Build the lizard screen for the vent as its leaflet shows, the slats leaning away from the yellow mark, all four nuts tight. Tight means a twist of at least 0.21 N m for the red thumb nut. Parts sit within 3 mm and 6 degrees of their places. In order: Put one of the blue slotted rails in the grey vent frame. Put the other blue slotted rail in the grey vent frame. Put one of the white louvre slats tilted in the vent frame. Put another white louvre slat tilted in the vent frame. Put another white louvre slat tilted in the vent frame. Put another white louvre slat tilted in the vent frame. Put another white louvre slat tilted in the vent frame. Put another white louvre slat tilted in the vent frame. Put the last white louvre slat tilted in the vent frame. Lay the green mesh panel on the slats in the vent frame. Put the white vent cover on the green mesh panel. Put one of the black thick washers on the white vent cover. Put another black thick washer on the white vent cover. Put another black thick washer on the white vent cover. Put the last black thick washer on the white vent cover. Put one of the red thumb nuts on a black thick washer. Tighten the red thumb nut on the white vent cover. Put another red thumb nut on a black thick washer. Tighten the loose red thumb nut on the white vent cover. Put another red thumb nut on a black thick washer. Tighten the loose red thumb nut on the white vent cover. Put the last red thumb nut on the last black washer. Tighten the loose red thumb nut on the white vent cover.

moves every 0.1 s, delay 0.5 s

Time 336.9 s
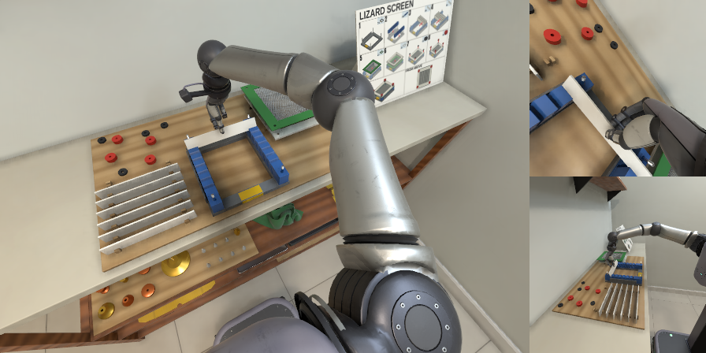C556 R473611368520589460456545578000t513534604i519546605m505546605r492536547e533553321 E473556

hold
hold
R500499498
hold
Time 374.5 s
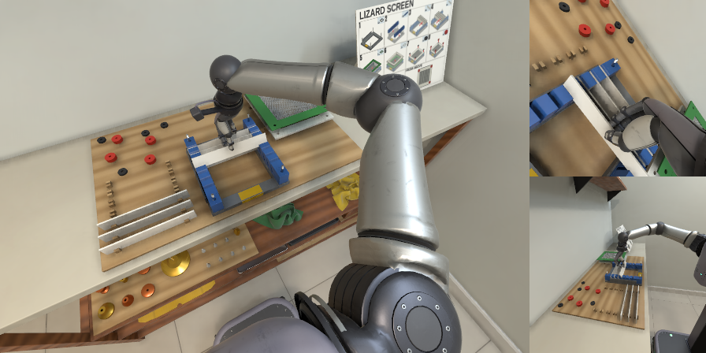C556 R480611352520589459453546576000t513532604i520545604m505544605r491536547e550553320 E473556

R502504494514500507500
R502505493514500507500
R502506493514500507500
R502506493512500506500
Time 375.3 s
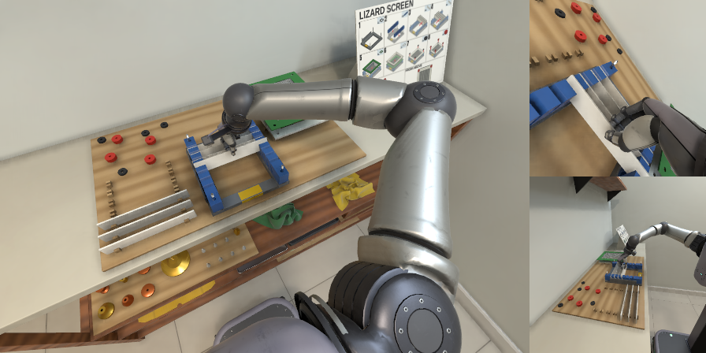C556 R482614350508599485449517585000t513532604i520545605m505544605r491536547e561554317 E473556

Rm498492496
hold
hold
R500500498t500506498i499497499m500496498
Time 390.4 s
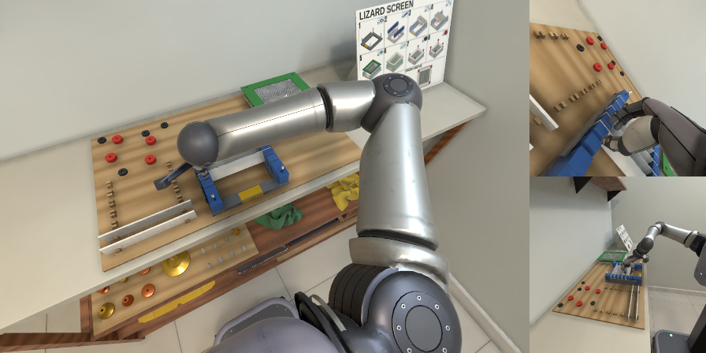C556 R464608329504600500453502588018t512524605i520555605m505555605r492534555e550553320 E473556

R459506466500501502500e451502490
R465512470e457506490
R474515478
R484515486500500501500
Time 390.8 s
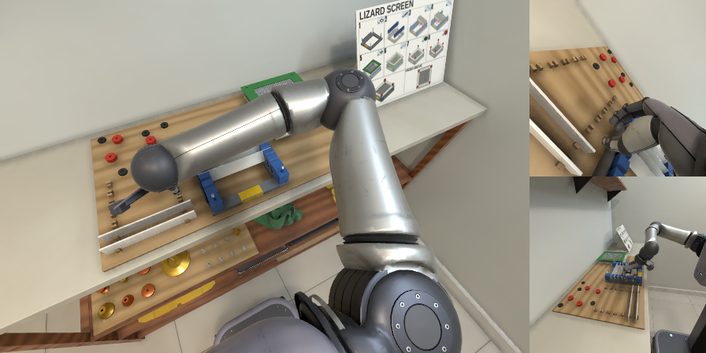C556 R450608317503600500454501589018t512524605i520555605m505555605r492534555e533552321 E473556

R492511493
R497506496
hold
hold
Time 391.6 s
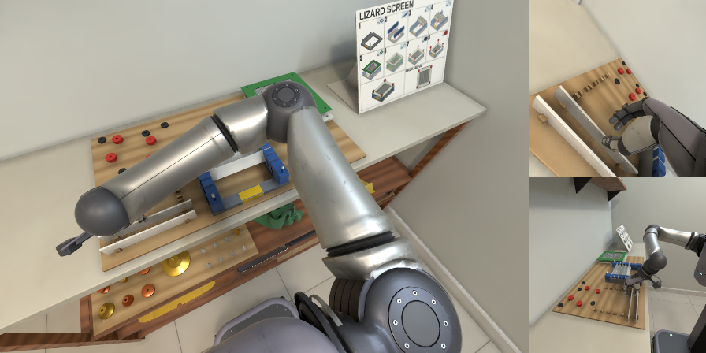C556 R435614304500600500455500590018t512524605i520555605m505555605r492534555e512554317 E473556

R500513500
R500518500
R500519499
R500514499
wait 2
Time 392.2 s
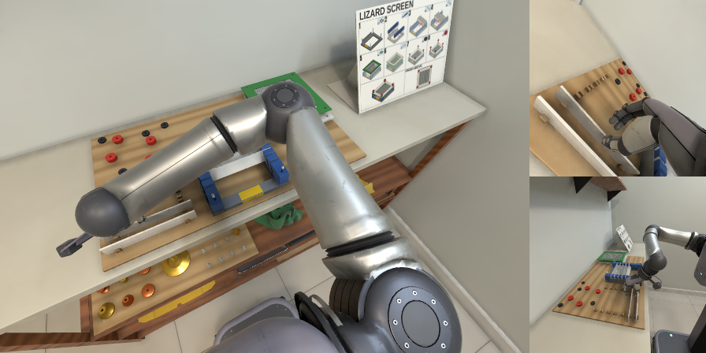C556 R434615305500600500455500589018t512524605i520555605m505555605r492534555e511555317 E473556

hold
hold
Rt501505499i500497500m500497500
Rt501506500i500496500m500495500
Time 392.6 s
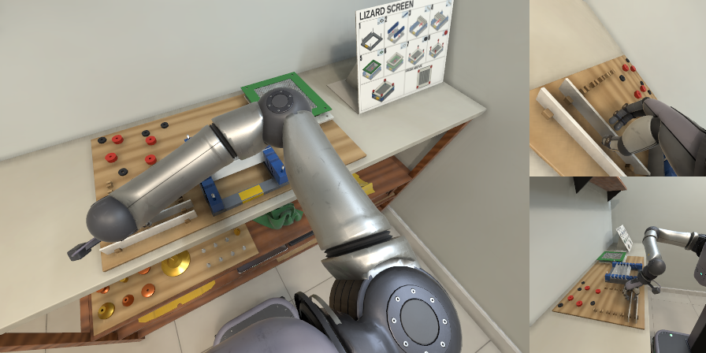C556 R435620305500600500455500589018t512524605i520555605m505555605r492534555e511557317 E473556

Rt500506500i500496500m500495500
Rt500504500i500495500m500495500
Rt500505500i500495500m500495500
Rt500505500i500495500m500495500
Rt500505500i500495500m500495500
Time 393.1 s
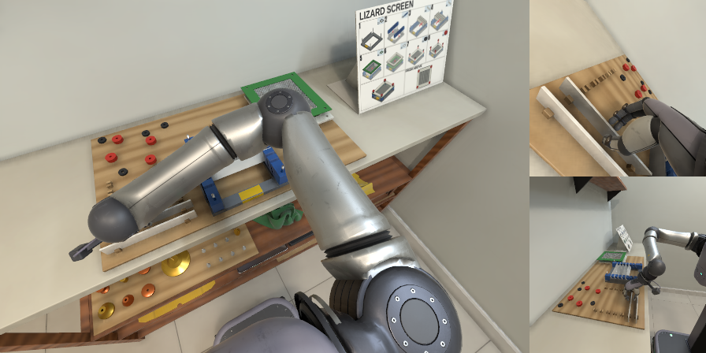C556 R435621305500600500455500589014t512526605i520554605m505553605r492534555e511557317 E473556

Rt500500499i500495500m500500499
Rt500506498i499498499m500498498
Rt501512496i498497498m500495497r500500498
Rt502517494i498495497m499493497
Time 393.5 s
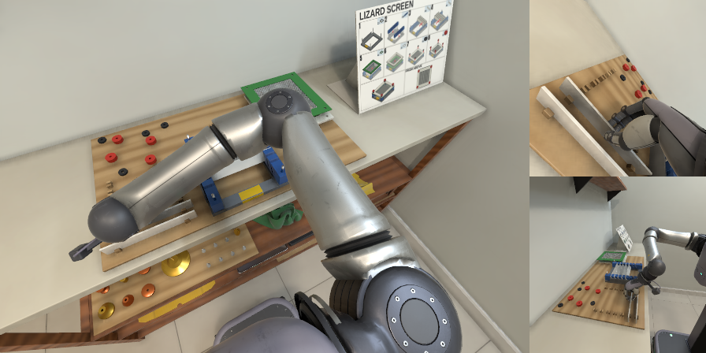C556 R435621305500600500455500589003t513532605i520548605m505547606r492534555e511557317 E473556

Rt502516494i498494497m499493497r500500497
Ri499493497
R500497499r500500498
R500493500r500500498
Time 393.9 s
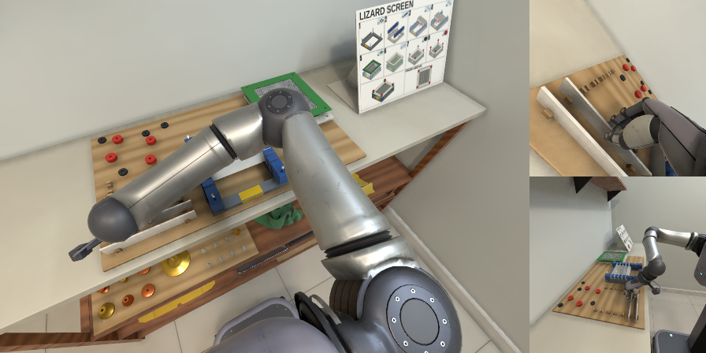C556 R435621305500600500455500589001t513532605i520545606m505546605r492534555e511557317 E473556

R499482500r500500498e503494500
R500470500e506489500
R502458501r500500498e508483499
R506451503499500499500e514479500
R516457511496500498500
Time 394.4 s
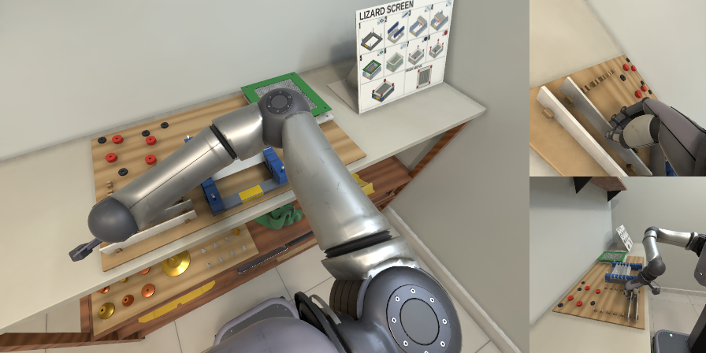C556 R435620304500600500455500589000t513534605i520546605m505546605r492534552e511557317 E473556

R528468521493500496500r500501498
R538482529490500495500
R543491534489500494500e551504511
R545497536488500494500e551509509
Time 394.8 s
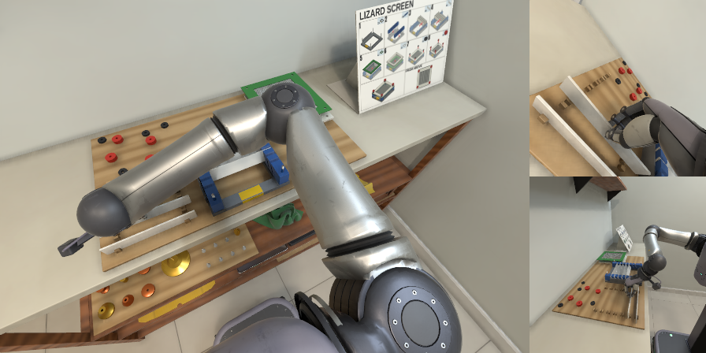C556 R435611305500600500455500589000t513534605i520546605m505546605r492534550e513552317 E473556

R546499536488500494500r500501499e550512507
R546500536488500494500
R546500535488500494500
R546500535488500494500
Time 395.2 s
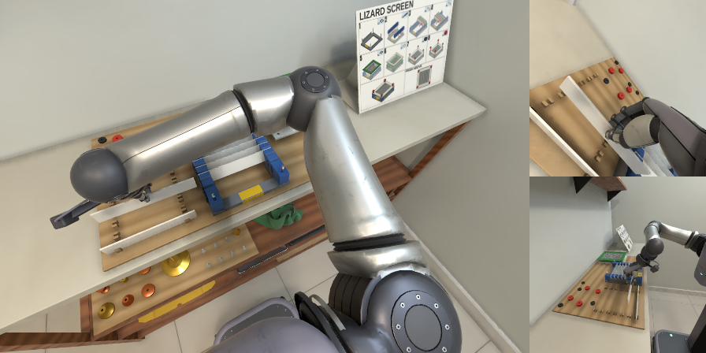C556 R442602310503600494456507589000t513534605i520546605m505546605r492535548e522549319 E473556

R545500536488500494500e536508497
R545500536488500494500e531511497
R545501535488500494500
R542505532489500494500
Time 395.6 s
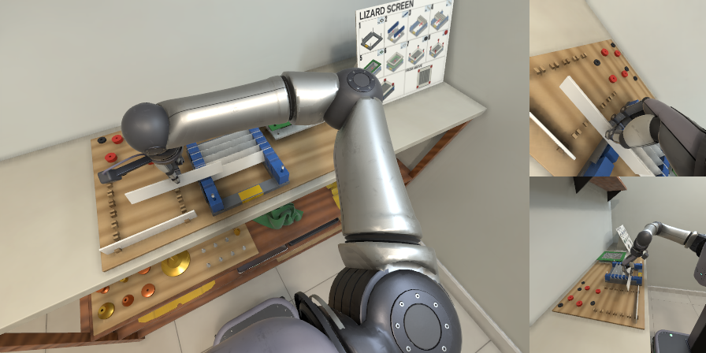C556 R458601323510597479456523587000t513534605i520546605m505546605r492536547e541553321 E473556

R537510528491500495500
R525514519494500496500
R513515510
R505511504
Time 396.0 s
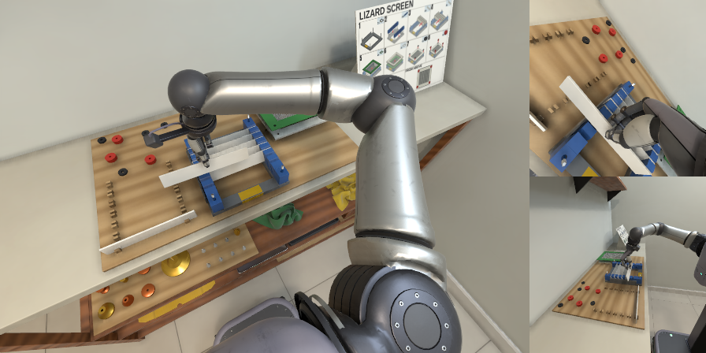C556 R471601333516593468458536584000t513534605i520546605m505546605r492536546e550555321 E473556

hold
R500502499
hold
hold
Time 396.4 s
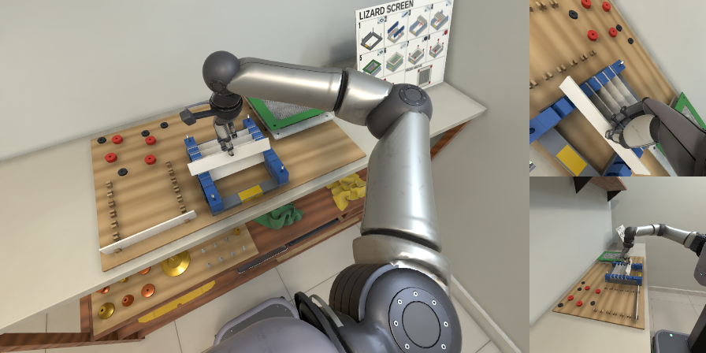C556 R483604342521588458460547579000t513534605i520546605m505546605r492536546e556557320 E473556

hold
hold
hold
hold
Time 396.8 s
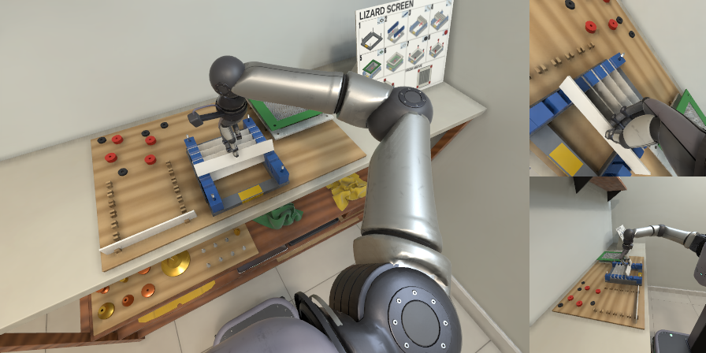C556 R485607343522588457461548578000t513534605i520546605m505546605r492536546e557558320 E473556

R499499499
hold
hold
R500504497501499499500
R501508496501498497500
R501511494
R501510494
R501507495
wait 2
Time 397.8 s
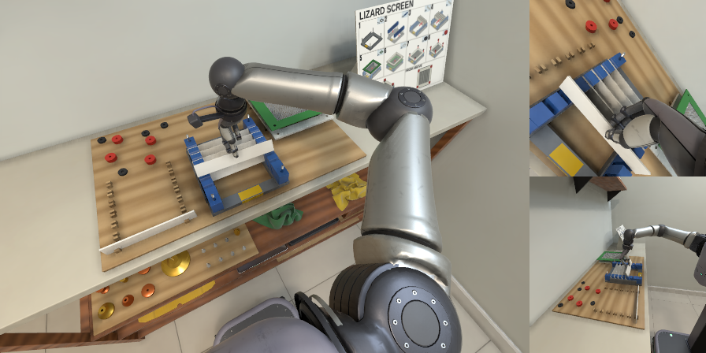C556 R485607343522588458461548579000t513534605i520546605m505546605r492536546e557558320 E473556

hold
hold
R500500498502500501500
R500501497505500502500
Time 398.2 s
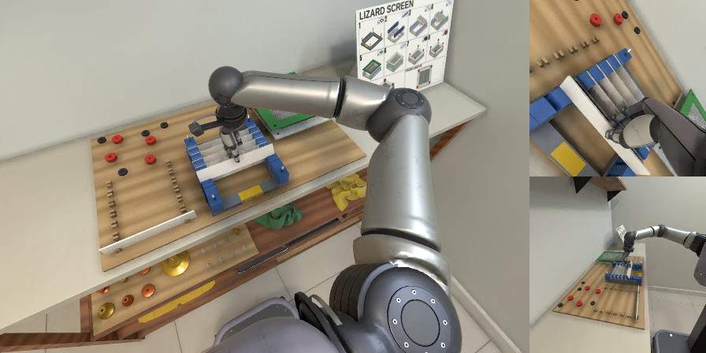C556 R485610341524588458461548578000t513534605i520546605m505546605r492536546e557559320 E473556

R502502496509500504500e514504496
R502503495511500506500e517506495
R503504494513500507500
R502504494514500507500
R502504494514500507500
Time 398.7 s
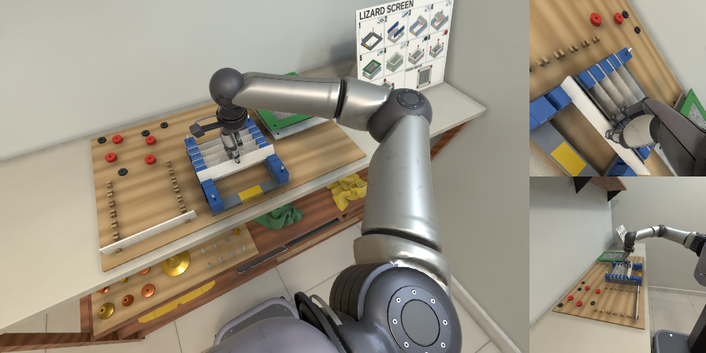C556 R485611341524588459460547579000t513534605i520546605m505546605r492536546e557559320 E473556

R501504494514500507500
R502505494515500507500
R502506493514500507500
R502506494512500506500
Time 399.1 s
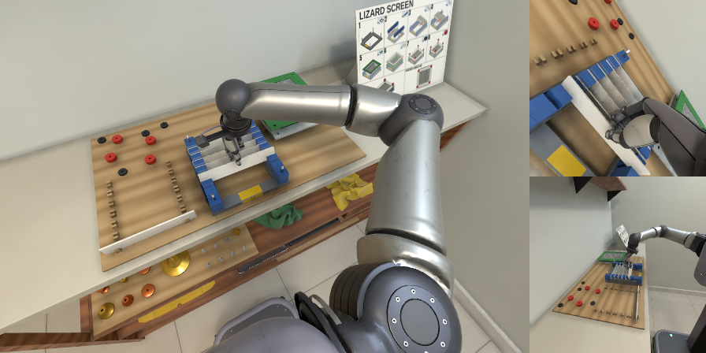C556 R486612340519594470458535584000t513534605i520546605m505546605r492536546e561560318 E473556

R502505495509500505500
R500503497506500503500t501514495i498492497m500492496
hold
hold
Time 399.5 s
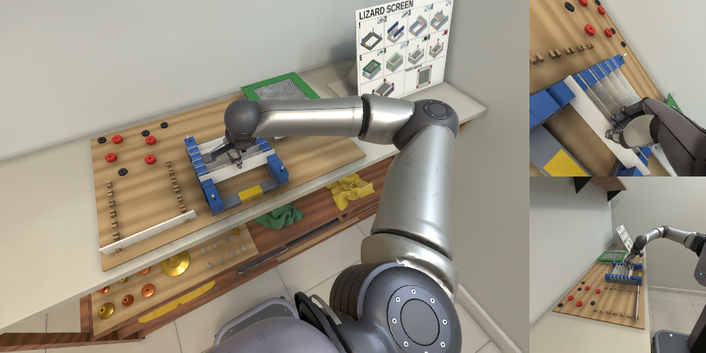C556 R487614339511598485456518588000t513534605i520546605m505546606r492536546e567561316 E473556

hold
hold
R500500498t501510496i498493497m499494497
R501500497t500503499i499498499m500498499
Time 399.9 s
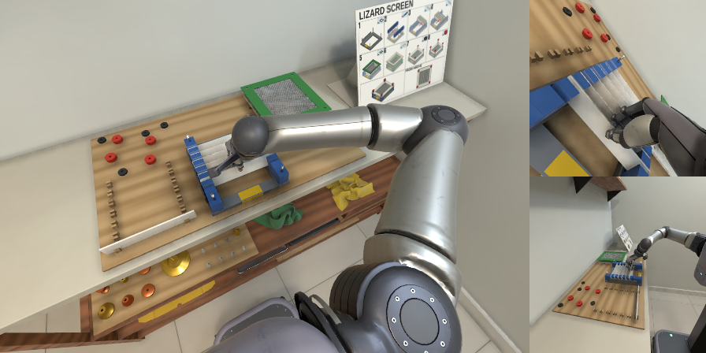C556 R487615338506600495455507589000t512535604i521547605m505547606r492536546e570563315 E473556

Rt500499500i500501500m500501500
Rt500497500i500502500m500502500
R500499498t500496500i500502499m500503499
Rt500495500i500503499m500503499
Rt500494500i500505499m500505499r500499504
Rt500495500i499505500r500499505
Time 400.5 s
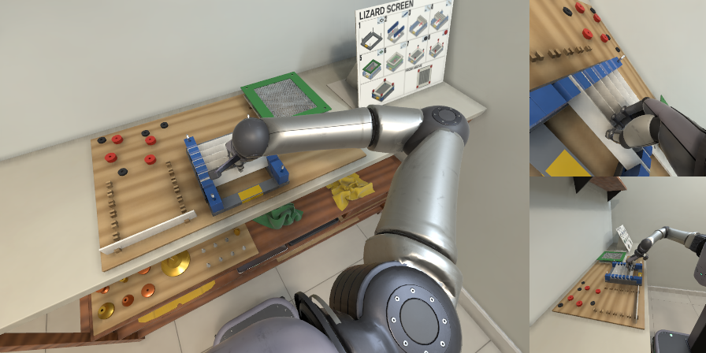C556 R487616338506600495455507589001t512535604i520548606m506548606r492536546e571563314 E473556

Rt500495500m499506499r500500506
R498497501i499501501m499507500r500499505
R497493503r500499504
R495485503i500499500m500507501
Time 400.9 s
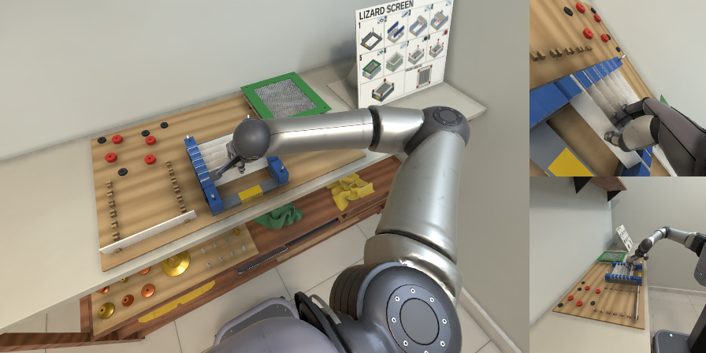C556 R488616337506600496455507589008t512530604i521552605m506550605r492536547e571563314 E473556

R492477501500500500500m500505501
R485471492m500498501
R478470483501500501500e482490508
R469477474m500496500
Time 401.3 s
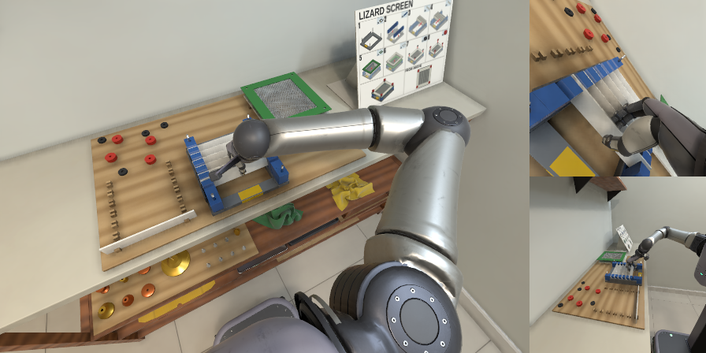C556 R487615337506600496455507589017t512525604i520556606m505553604r492534554e571563315 E473556

R462487468501500501500
R458495465501500501500
R456498463501500502500
R456499462e449492510
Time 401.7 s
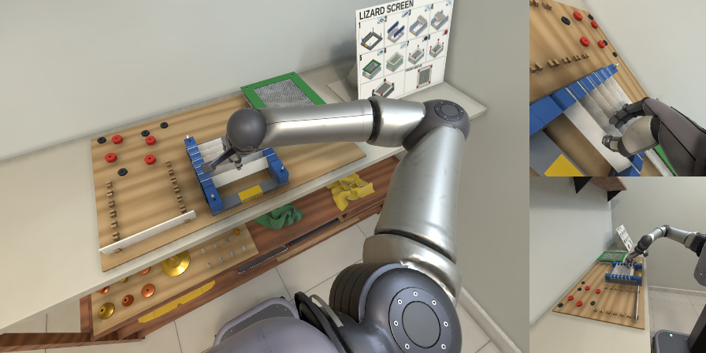C556 R484607336506600496455506589019t512524604i520555605m505557606r492534555e568559315 E473556

R457499462501500502500e446494507
R456499461e445495505
R456500461501500502500e445495502
R456500461e443496498
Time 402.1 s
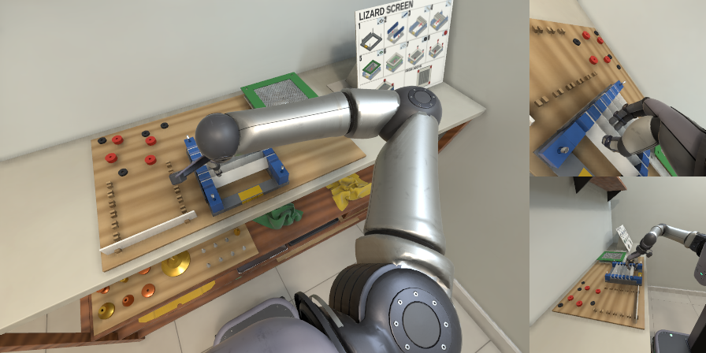C556 R473605328505600497455505589018t512524604i520555605m505555605r492534555e559557319 E473556

R456500462501500502500e443497494
R458502463e445498491
R460506465501500501500e448501489
R468515471501500501500
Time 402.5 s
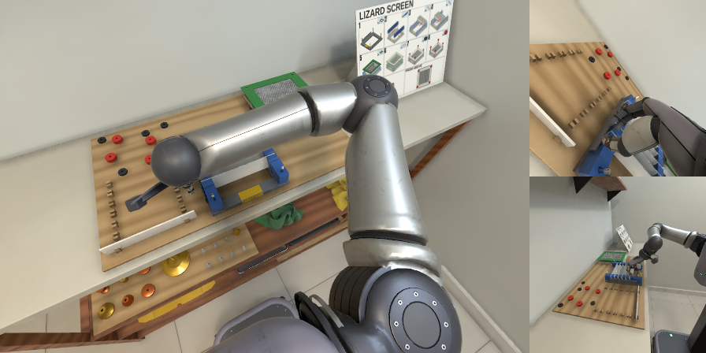C556 R458604314503600498455503589018t512524604i520555605m505555605r492534555e538554322 E473556

R477523479
R486525487501499501500
R492521492
R496513495
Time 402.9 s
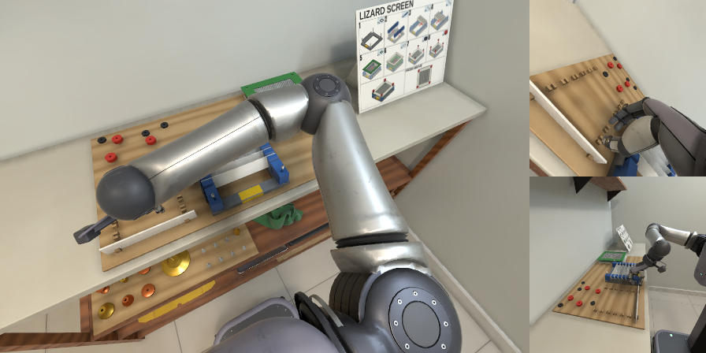C556 R446605304501600499456502590018t512524604i520555605m505555605r492534555e525553321 E473556

hold
hold
hold
hold
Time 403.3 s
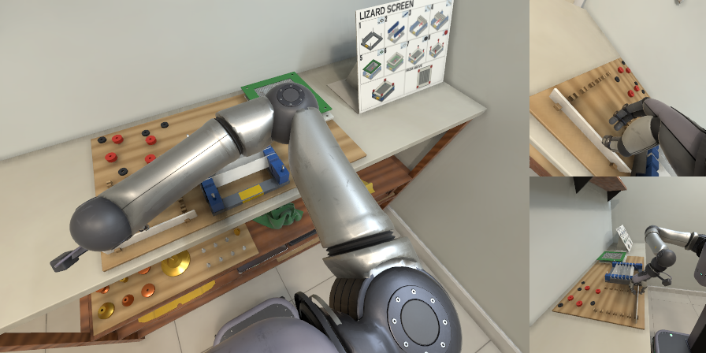C556 R439611298501600500455501589018t512524604i520555605m505555605r492534555e513555318 E473556

R500500500
hold
R501501501
hold
hold
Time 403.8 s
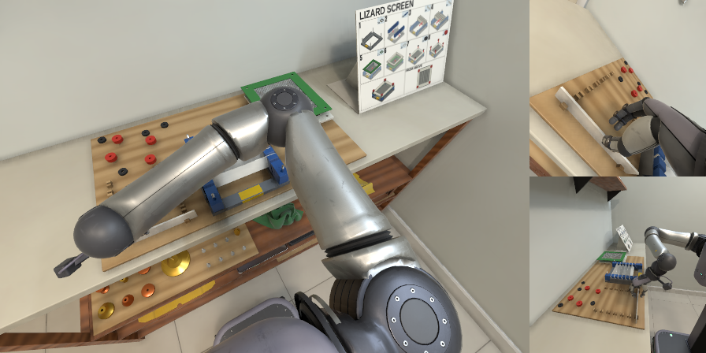C556 R438614297500600500455500589018t512524604i520555605m505555605r492534555e511556317 E473556

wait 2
R500507499
R500514498e498509501
R499519498e497512501
R499518498e497512501
R499513499
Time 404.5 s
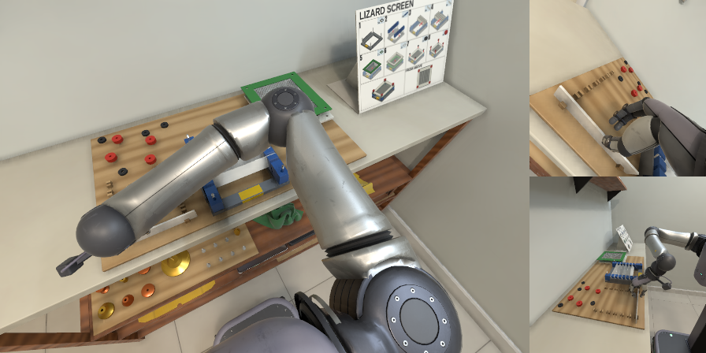C556 R438614298500600500455500589018t512524604i520555605m505555605r492534555e512557318 E473556

hold
hold
hold
hold
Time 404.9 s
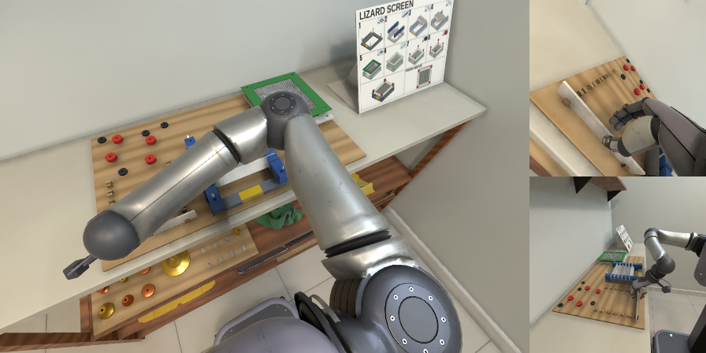C556 R438619297500600500455500589018t512524604i520555605m505555605r492534555e511560318 E473556

Rt500504500i500496500m500496500
Ri500495500m500495500
Rt500505500i500495500m500495500
Rt500504500i500495500m500495500
